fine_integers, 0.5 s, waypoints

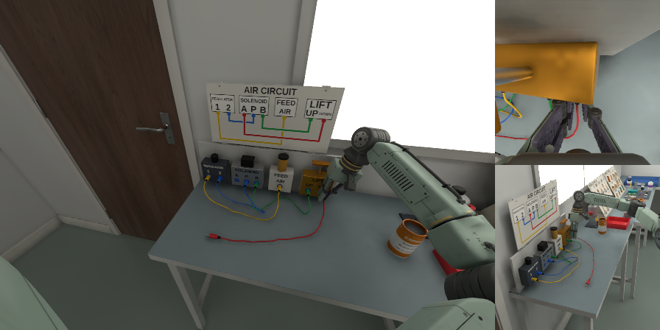R 792 40 66, -1 27 -96, 31 -91 -26, 12. Base. Camera 233 44 520, 72 41 -55, 50 -87 0
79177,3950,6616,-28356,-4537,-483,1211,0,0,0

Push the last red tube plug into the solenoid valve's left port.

79078,3892,6618,-28351,-4553,-473,2632,-19,-4,-1
